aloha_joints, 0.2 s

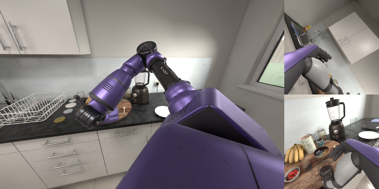R joints -51 146 45 131 -116 101 26, 713 -427 101, 71 -11 -70, -16 -99 0, 99, tips 26 19 218, 42 144 220, 11 144 219, -17 70 115, -37 69 104. L joints 29 16 -13 138 43 -56 96, 649 54 369, 12 -98 14, -99 -12 0, 168, tips 26 18 216, 37 -182 218, 7 -183 219, -22 -184 213, -49 -181 180. Torso joints 408. Camera 110 -77 568, 50 -76 -41, -83 -55 1
[0.499, 0.276, -0.221, 2.415, 0.758, -0.970, 1.672, 1.00, 0.026, 0.018, 0.216, 0.037, -0.182, 0.218, 0.007, -0.183, 0.219, -0.022, -0.184, 0.213, -0.049, -0.181, 0.180, -0.891, 2.541, 0.788, 2.283, -2.029, 1.756, 0.453, 0.59, 0.026, 0.019, 0.218, 0.042, 0.144, 0.220, 0.011, 0.144, 0.219, -0.017, 0.070, 0.115, -0.037, 0.069, 0.104, 0.408]

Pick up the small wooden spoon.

[0.496, 0.277, -0.221, 2.416, 0.758, -0.969, 1.671, 1.00, 0.026, 0.018, 0.216, 0.037, -0.182, 0.218, 0.007, -0.183, 0.219, -0.022, -0.184, 0.213, -0.049, -0.181, 0.180, -0.833, 2.522, 0.831, 2.333, -1.958, 1.801, 0.444, 0.59, 0.026, 0.019, 0.218, 0.042, 0.144, 0.220, 0.011, 0.145, 0.219, -0.017, 0.070, 0.116, -0.037, 0.069, 0.104, 0.409]
